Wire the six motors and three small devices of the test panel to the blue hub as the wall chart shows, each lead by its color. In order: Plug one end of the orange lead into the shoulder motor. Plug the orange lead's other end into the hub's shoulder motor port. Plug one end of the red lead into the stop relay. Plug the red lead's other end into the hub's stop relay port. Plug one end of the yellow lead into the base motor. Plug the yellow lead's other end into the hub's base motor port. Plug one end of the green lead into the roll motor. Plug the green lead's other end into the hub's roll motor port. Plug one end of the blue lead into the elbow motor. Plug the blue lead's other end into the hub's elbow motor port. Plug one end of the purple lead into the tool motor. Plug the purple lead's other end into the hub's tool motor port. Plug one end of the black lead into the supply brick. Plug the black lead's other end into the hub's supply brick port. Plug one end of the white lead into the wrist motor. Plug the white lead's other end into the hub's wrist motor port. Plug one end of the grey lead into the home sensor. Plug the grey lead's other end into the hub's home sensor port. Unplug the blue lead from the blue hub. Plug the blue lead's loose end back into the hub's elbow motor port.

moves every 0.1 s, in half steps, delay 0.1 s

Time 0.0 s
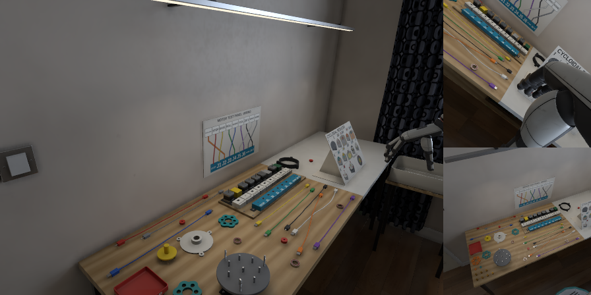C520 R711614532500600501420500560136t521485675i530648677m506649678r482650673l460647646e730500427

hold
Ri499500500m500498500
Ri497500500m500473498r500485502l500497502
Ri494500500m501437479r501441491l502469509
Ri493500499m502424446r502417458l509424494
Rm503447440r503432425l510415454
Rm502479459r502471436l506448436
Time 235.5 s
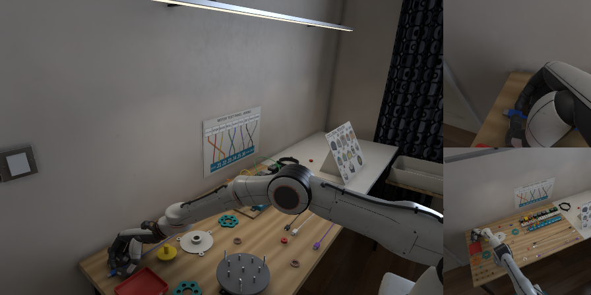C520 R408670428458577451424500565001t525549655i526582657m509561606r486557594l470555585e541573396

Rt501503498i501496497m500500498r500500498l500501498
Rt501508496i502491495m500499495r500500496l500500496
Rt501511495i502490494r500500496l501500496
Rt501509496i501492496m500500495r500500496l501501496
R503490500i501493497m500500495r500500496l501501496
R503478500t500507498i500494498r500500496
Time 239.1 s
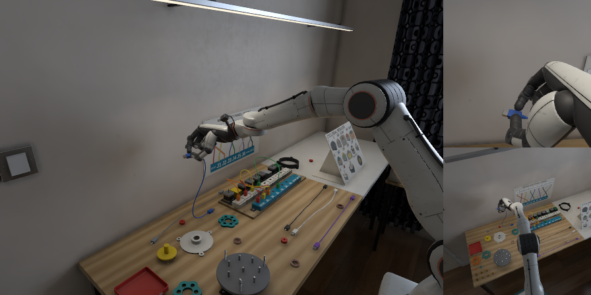C520 R468590499435574485453476585001t525550655i526581657m509564589r485561579l469559572e583522402

R537398539517506511500t501508496i501492496
R520388520517504514500t501506497i501494497
R507382504518502515500t501507497i501493497
R501382499520500517500i501494497
R500398497518500515500i501493496
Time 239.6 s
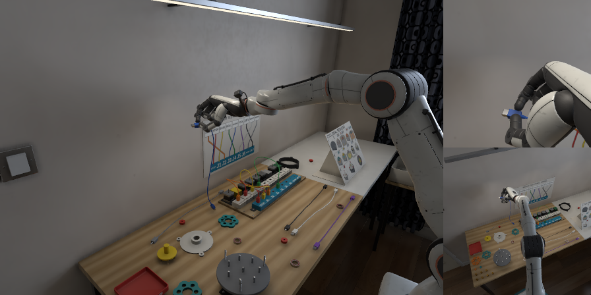C520 R474561507426567499460457581002t525550655i526581657m509564589r485561579l469559572e590516398

R501418499514500514500t501509496i502492496
R501436499511500511500i502491495
R501458499509500508500i501492496
R500476497i501491495
Rt501508496i501493496
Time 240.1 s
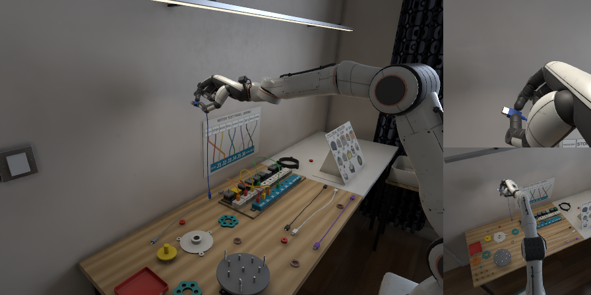C520 R474543507420559506465445576001t525550655i526581657m509564589r485561579l469559572e592513394

R501496499501500501500t500506497i501494497
hold
hold
hold
hold
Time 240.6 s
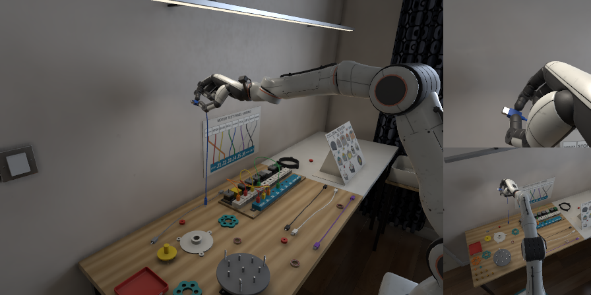C520 R474542507419559506465444575002t525550655i526581657m509564589r485561579l469559572e592513394

R501498496
R500498494
hold
hold
hold
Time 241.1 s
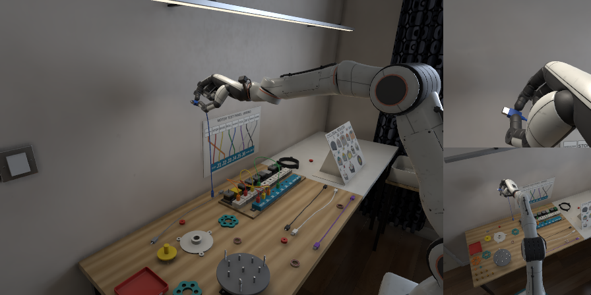C520 R474542507419559506466444575002t524550655i526581657m509564589r485561579l469559572e592513394

hold
hold
hold
hold
hold
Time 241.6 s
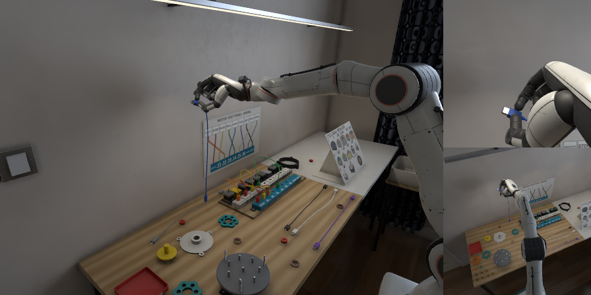C520 R474542507419559506465444575002t524550655i526581657m509564589r485561579l469559572e592513394

R504498493
R508498486
R511496477
R513498470
R514498460
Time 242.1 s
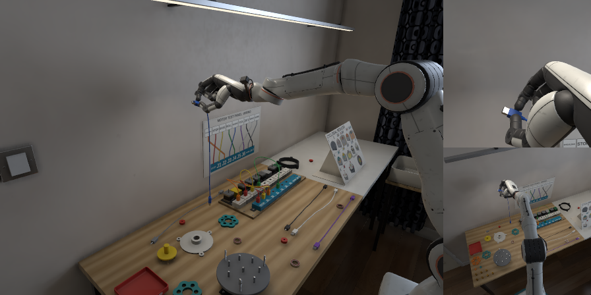C520 R475542504419558507466444575002t524550655i526581657m509564589r485561579l469559572e594511391

R518498453499498499500
R521496445500482494500t501507497
R524498439501466490500t501509496i501492496
R531500432500458486500t501510495i502491495
R535500422500456486500t501511494i502490494
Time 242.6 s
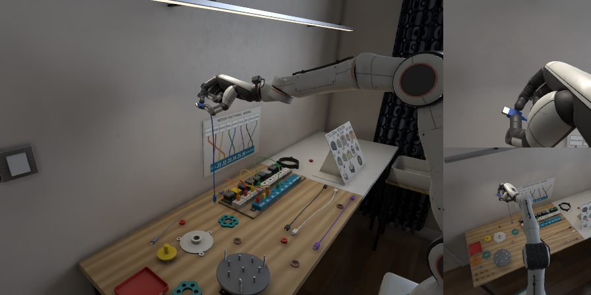C520 R481542489422562495452445569002t525550655i526581657m509564589r485561579l469559572e598507385

R538498414499458487500t501513494i502488494
R539498406499458487500t501514493i502487493
R541496397500456486500
R543498391500454486500
R546498388500454486500t502514493
